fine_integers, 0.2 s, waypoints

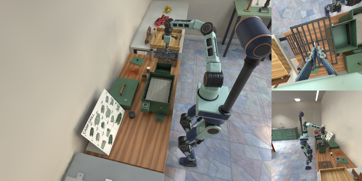R 393 -478 288, -1 -1 -100, 4 100 -1, 6. Base. Camera 301 971 1304, 19 -65 -74, -97 -23 -5
39293,-47762,28822,-704,-31308,84,647,0,0,0

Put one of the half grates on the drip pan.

39538,-37196,33181,-556,-31320,-35,1,-17,-23,-1
